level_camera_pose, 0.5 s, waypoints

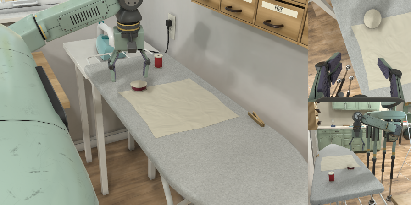R -72 435 943, -2 99 11, 98 0 17, 86. Camera 1429, 0 49 87, 100 -1 0
R482609486498599511598500517086

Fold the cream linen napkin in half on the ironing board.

R488620516499598517600500505086
